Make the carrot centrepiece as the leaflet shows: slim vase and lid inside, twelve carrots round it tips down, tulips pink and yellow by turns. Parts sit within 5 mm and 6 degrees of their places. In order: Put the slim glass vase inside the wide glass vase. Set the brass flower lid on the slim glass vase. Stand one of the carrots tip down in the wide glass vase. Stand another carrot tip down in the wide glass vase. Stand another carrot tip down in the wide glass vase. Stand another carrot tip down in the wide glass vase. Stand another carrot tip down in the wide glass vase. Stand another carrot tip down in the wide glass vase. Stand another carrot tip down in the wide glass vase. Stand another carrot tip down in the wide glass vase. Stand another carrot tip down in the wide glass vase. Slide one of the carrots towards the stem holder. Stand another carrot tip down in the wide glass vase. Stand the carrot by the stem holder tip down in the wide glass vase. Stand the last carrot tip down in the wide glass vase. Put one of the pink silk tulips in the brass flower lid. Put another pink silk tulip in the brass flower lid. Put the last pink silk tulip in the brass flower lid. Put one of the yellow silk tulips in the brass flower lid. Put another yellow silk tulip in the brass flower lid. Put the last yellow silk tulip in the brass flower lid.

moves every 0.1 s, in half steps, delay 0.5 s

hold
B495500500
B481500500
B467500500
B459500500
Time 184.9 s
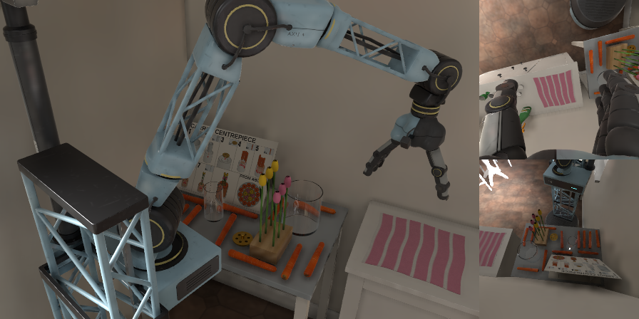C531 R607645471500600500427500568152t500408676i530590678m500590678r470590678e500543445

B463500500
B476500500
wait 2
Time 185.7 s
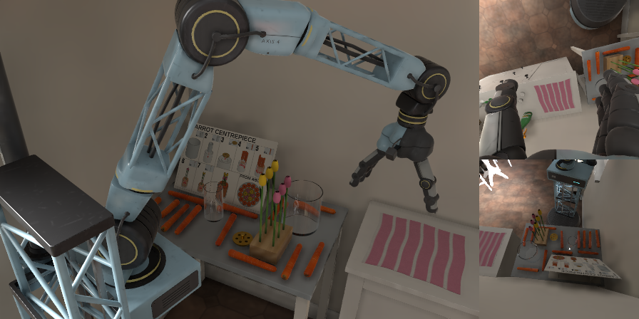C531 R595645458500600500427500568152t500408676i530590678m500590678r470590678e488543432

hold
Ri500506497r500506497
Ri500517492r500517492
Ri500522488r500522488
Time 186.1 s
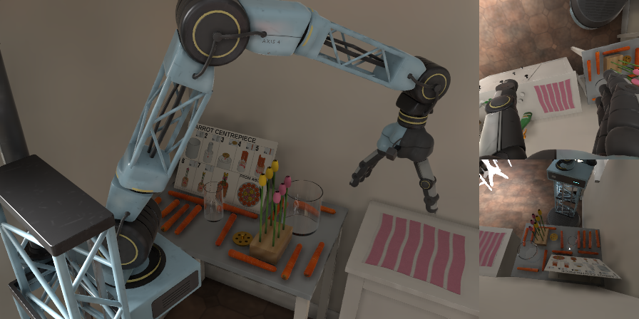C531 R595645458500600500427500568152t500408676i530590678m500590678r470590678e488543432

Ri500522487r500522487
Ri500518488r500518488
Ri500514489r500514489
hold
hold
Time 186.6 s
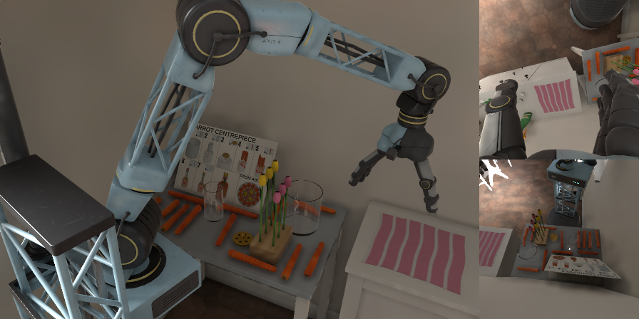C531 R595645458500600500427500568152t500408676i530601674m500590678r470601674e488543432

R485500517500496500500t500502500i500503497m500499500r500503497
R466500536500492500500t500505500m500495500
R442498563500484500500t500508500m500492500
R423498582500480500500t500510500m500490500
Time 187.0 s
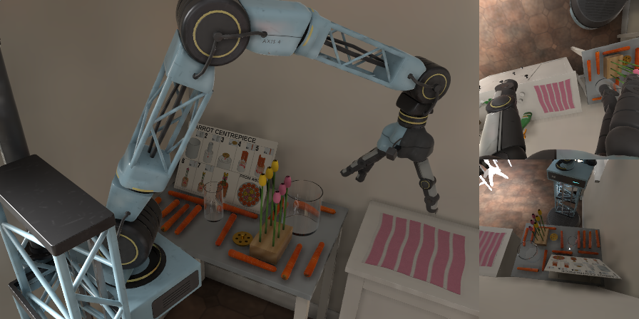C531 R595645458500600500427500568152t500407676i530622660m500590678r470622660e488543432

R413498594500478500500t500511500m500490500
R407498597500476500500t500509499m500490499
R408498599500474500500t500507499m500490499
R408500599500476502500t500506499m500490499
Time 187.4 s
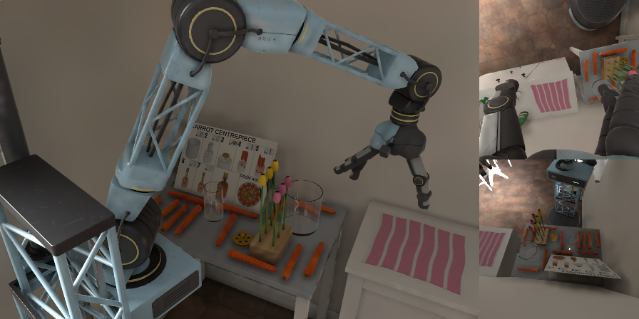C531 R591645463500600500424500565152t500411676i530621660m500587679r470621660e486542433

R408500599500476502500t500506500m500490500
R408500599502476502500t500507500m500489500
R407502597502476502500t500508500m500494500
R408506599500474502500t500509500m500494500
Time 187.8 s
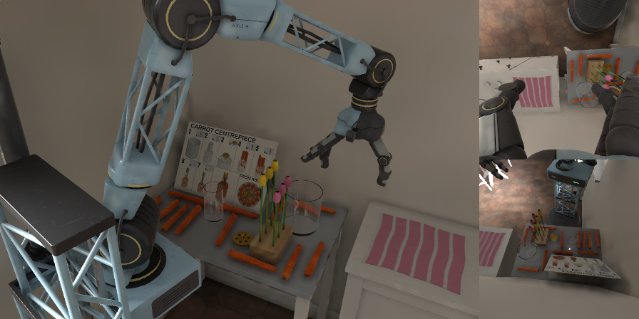C531 R572645482500600500414500551127t500423676i530621660m500573678r470621660e474538437

R408516599500474502500t500509500m500496500
R409524597500476500500t500509500
R411534595502476500500t500500501i500503497m500494500r500503497
R413542594502474502500t500509501i500501499m500479499r500501499
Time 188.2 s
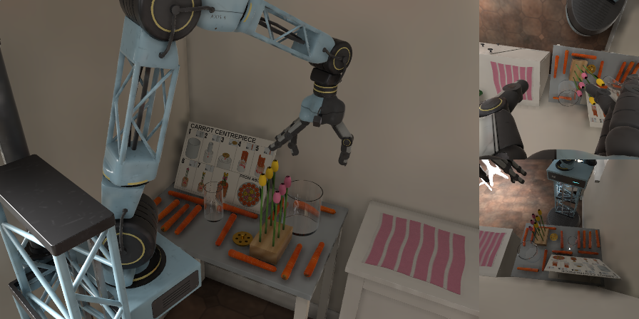C531 R550645506500600500406500533106t500431676i530621660m500560678r470621660e463535442

R415550592502476502500t500499500i500504497m500500501r500504497
R416554590502476502500t500503499m500505500e538514532
R414554590502476502500t500503499m500509500
R416556590502476502500t500502500m500505500
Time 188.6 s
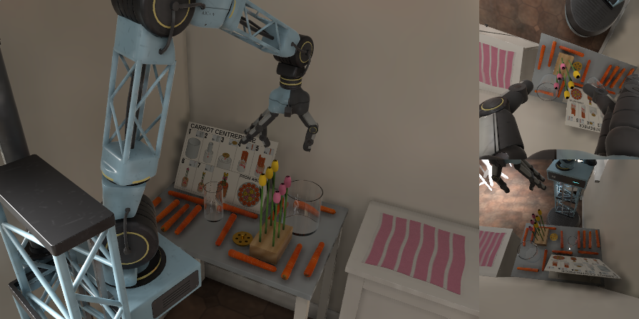C531 R534649524501600499402501518094t500439676i530621660m500556678r470621660e462535445

R417556592502474500500t500501500m500502500
R417556592502474500500
R416554590502476500500
R416554590502476502500
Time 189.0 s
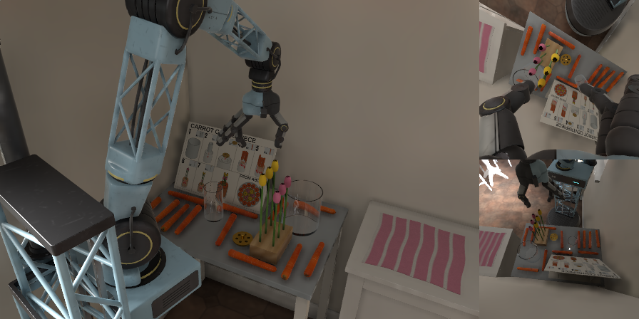C531 R515660543500600499400500500089t500441676i530623658m500553678r470623658e467537451

R421552585502478502500
R430548575502480500500
R448534554502486500500
R467520534502490500500
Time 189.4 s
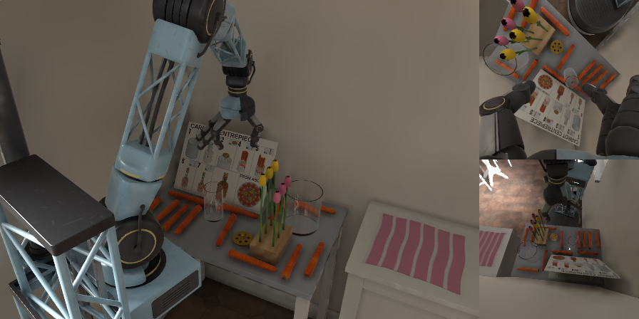C531 R495673564500600499402500480090t500442676i530625657m500555678r470625657e478544467

R488508514
R499504504
R500500500
hold
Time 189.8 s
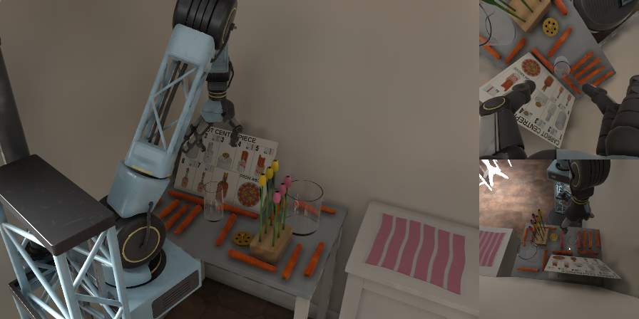C531 R480683579500600499406500466090t500442676i530625657m500555678r470625657e482551482

hold
hold
R502502500
R502512500e504514501
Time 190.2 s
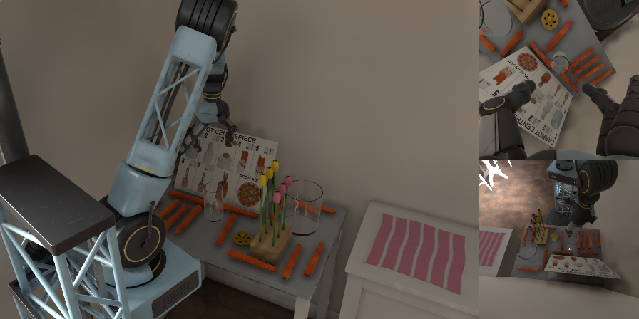C531 R479684581500600500407500464090t500442676i530625657m500555678r470625657e482552484

R500528500e502530500
R500542500e500544500
R500552500e501548504
R500554500e503548506
R502548500e502544502
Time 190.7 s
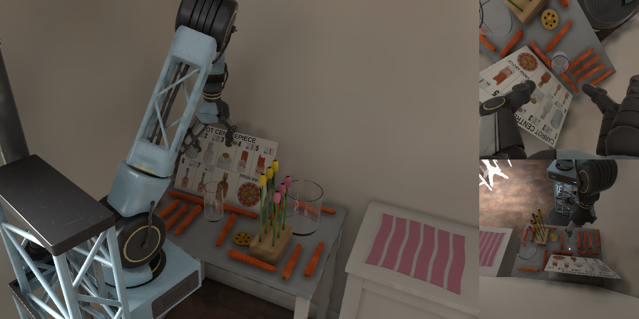C531 R479684582500600500407500464090t500442676i530625657m500555678r470625657e482552484

R500544498e500544502
R500542498e500542500
R500542500e500542500
R500540500e500542500
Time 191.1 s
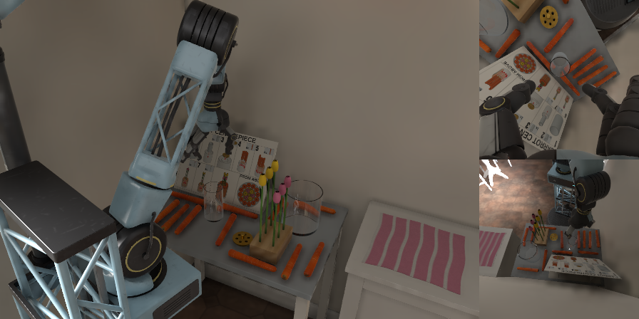C531 R479694582500600500407500464090t500442676i530625657m500555678r470625657e483560484

R500540500e500542500
R500540500e500542500
R500538500e500542498
R500530500e497540494
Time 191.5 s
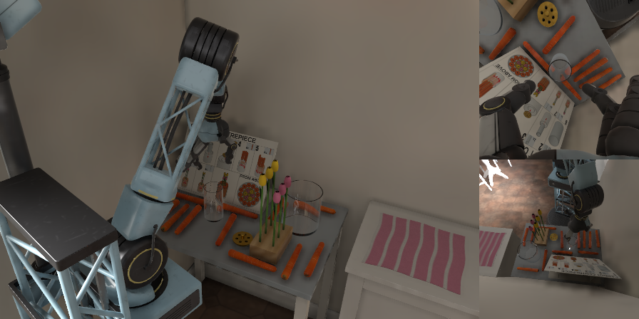C531 R479703581500600500407500464090t500442676i530625657m500555678r470625657e483569485

R500518500e497526494
Re498510498
hold
hold
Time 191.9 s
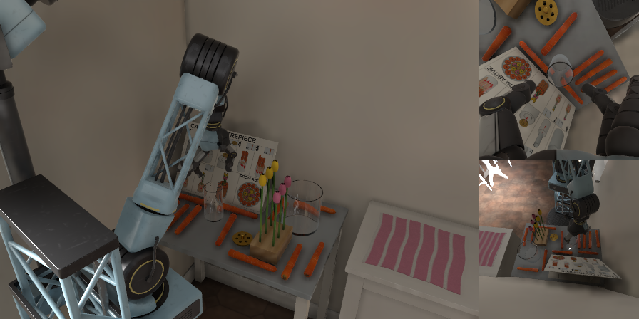C531 R479712582500600500407500464090t500442676i530625657m500555678r470625657e483578485

hold
hold
R498520500
R496542503
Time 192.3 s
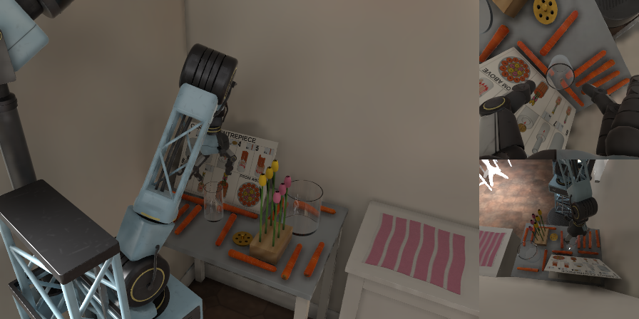C531 R479715582500600500407500464090t500442676i530625657m500555678r470625657e483584484

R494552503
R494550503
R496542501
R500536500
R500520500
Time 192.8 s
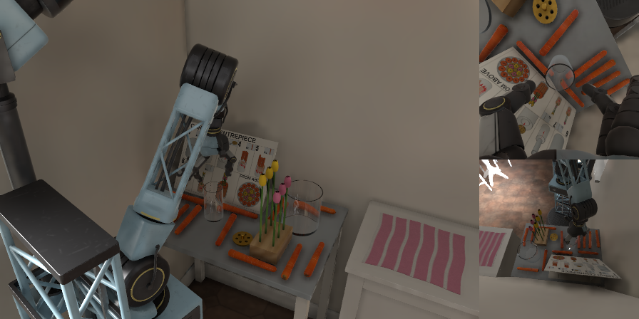C531 R479718582500600500407500464090t500442676i530625657m500555678r470625657e483584485

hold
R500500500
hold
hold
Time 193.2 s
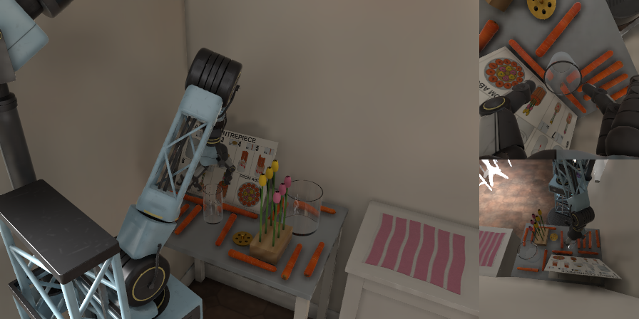C531 R478728582500600500407500464090t500442676i530625657m500555678r470625657e485588490

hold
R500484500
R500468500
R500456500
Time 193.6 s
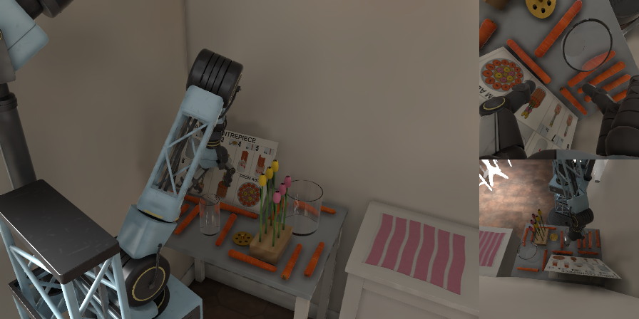C531 R478729582500600500407500464090t500442676i530625657m500555678r470625657e486589491

R500456498
R502462498
R502470500
R500482500
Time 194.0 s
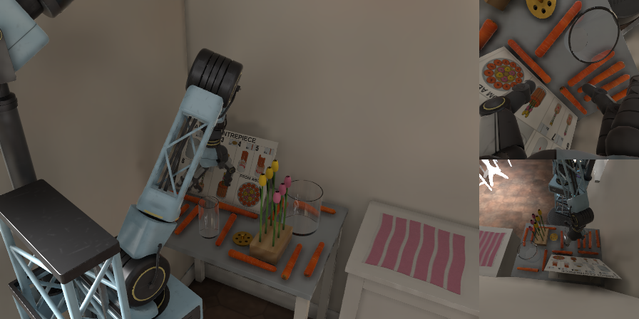C531 R478727582500600500407500464090t500442676i530625657m500555678r470625657e486588491

hold
hold
hold
R502502502
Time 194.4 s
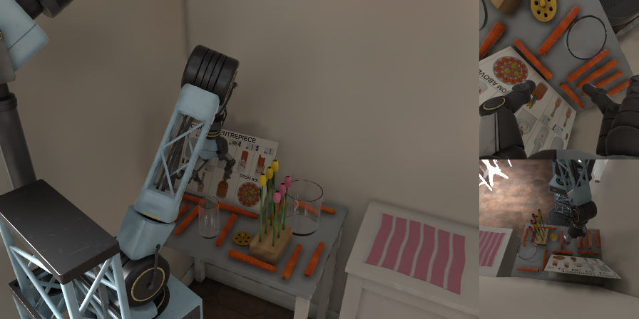C531 R478719582500600500407501464090t500442676i530625657m500555678r470625657e484585486

R502504502498500502500
hold
hold
hold
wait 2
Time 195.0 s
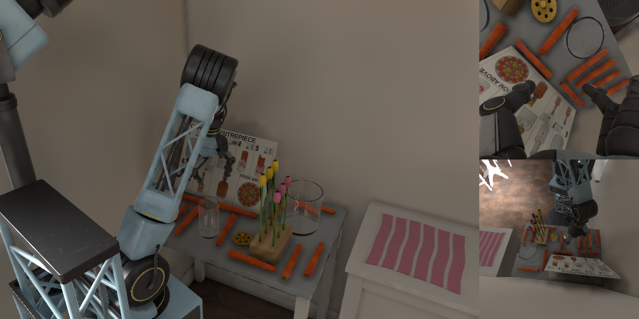C531 R478717582500600500407500464090t500442676i530625657m500555678r470625657e483584486

R497500484
R496500464500502500500
R493498438502506500500
R490498421502508500500
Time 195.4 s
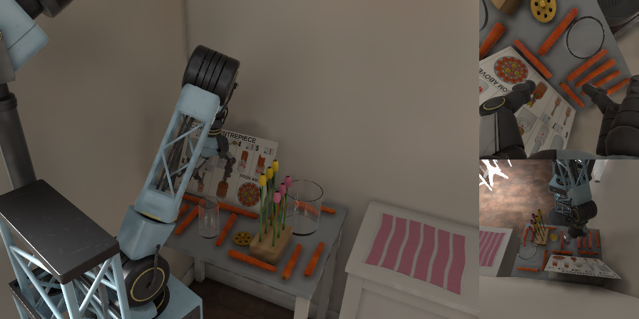C531 R478718582499600499407499464090t500442676i530625657m500555678r470625657e484585486

R487498415500506500500
R489500423498506500500
R492500444
R496500464500502500500
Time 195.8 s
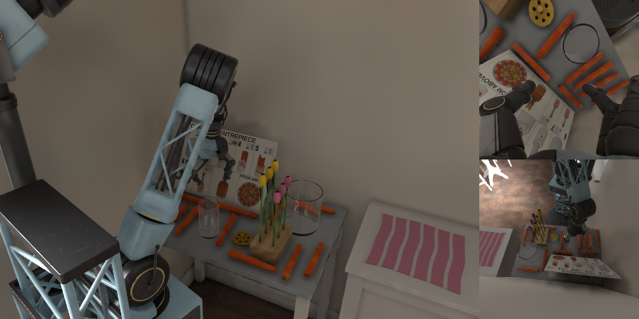C531 R477718578499600500406499465090t500442676i530625657m500555678r470625657e483583484

R499500484500502500500
hold
R500500500498500500500
hold
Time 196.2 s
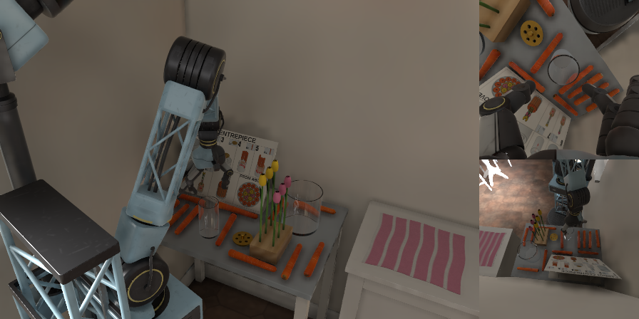C531 R475718560500600500405500470090t500442676i530625657m500555678r470625657e475575470

R500502500
R498516500
R498530500
R500540498
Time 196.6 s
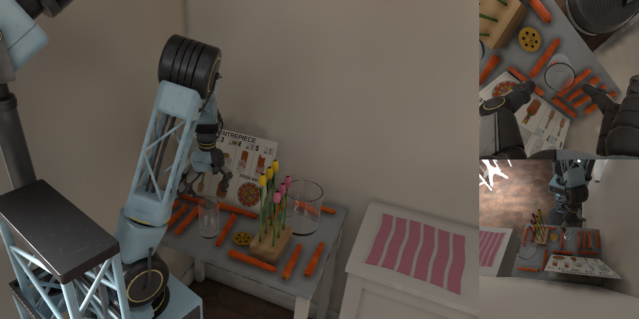C531 R475718558500600501404500471090t500442676i530625657m500555678r470625657e474574469

R500538500
R498534498
R500528500
R502516498
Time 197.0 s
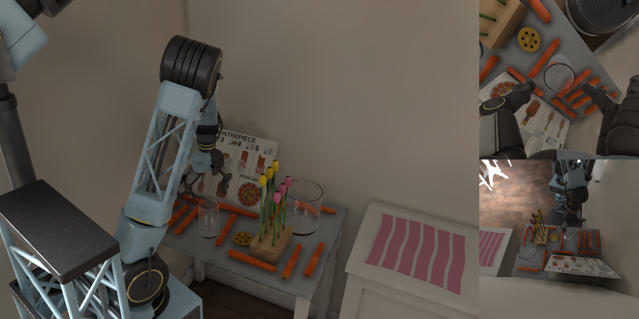C531 R475720558500600500404500470090t500442676i530625657m500555678r470625657e475575470

hold
R498500500
hold
hold
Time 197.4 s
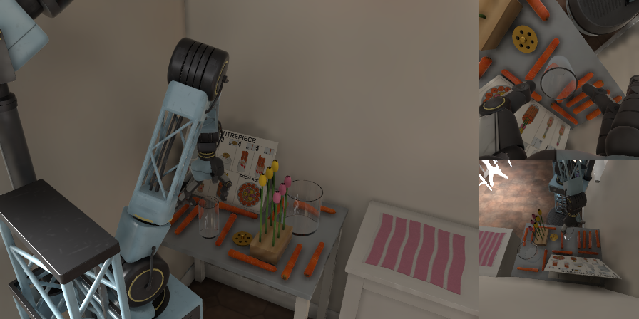C531 R475728558500600500404500470090t500442676i530625657m500555678r470625657e478577475

hold
Rt500503500m500497500
Rt500505500m500495500
hold
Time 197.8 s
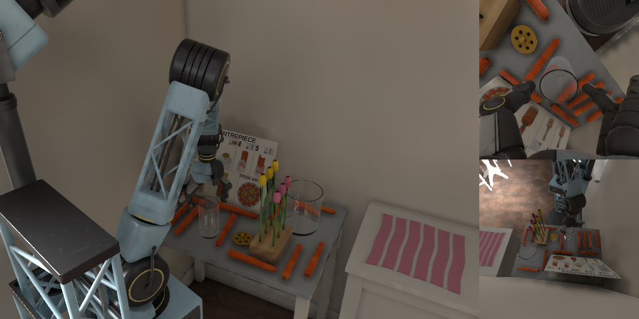C531 R475729558500600500404500470090t500442676i530625657m500555678r470625657e479578476

Rt500504500m500495500
Rt500504500m500495500
Rt500504500m500495500
Rt500504500m500495500
Rt500505500m500495500
Rt500500499m500499500
Rt500504499i500498502m500493499r500498502
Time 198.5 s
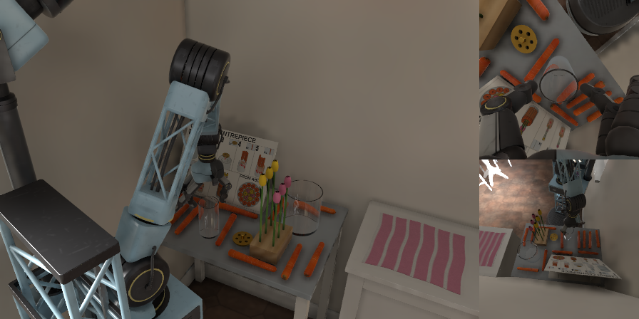C531 R475729558500600500404500470081t500447676i530625657m500551678r470625657e479578476

Rt500509499i500493506m500486498r500493506
Rt500512499m500481497
Rt500512499i500493506r500493506
Rt500513499i500492506m500480497r500492506
Ri500492506r500492506
Ri500492506r500492506
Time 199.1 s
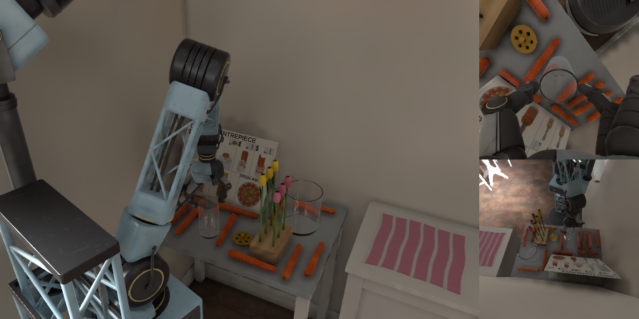C531 R474729558500600500404500470073t500450676i530624658m500546678r470624658e479578476

Ri500492505r500492505
R500486500
R502460500i500498501r500498501
R504436499i500496502r500496502
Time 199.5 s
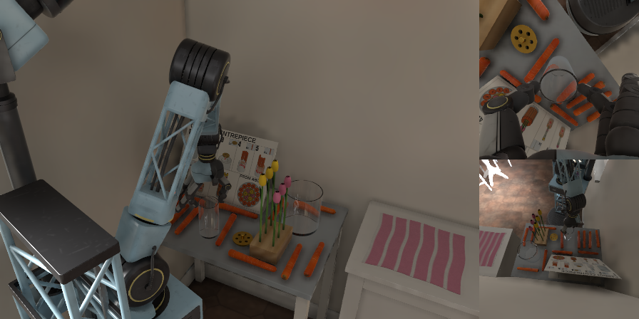C531 R475729558500600500404500470070t500452676i530614666m500545678r470614666e479578476

R508422501
R515426505
R528434509i500496502r500496502
R543444511
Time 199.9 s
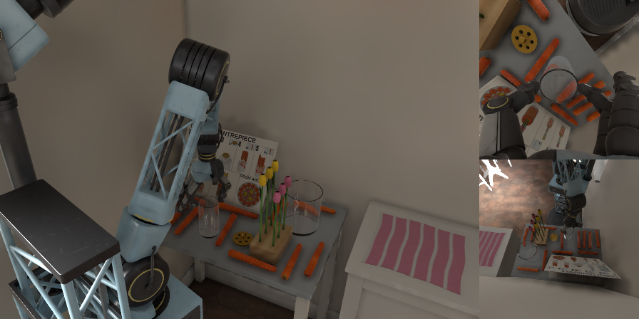C531 R475728558500600500404500470070t500452676i530605672m500545678r470605672e478578475

R556448517i500496502r500496502
R567448521
R577446523
R586446526i500498501r500498501
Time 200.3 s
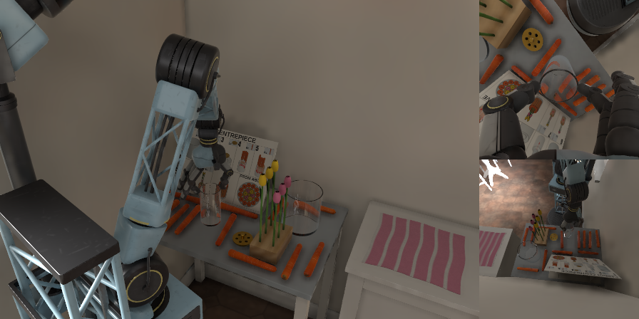C531 R477713559500600500404500470070t500452676i530602673m500545678r470602673e473573467

R590448527
R592448527
R590448527
R592448527
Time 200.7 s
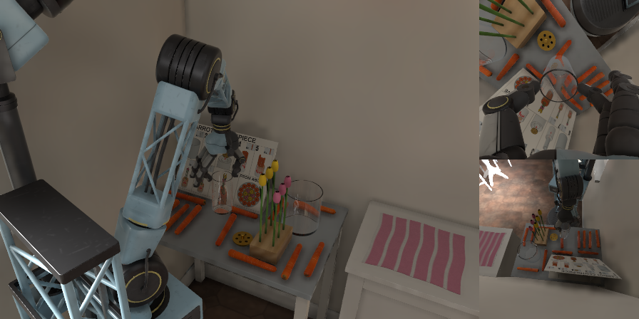C531 R489702562500600500405500470070t500452676i530598675m500545678r470598675e474573464

R592450527
R594456524
R594464524
R595482520
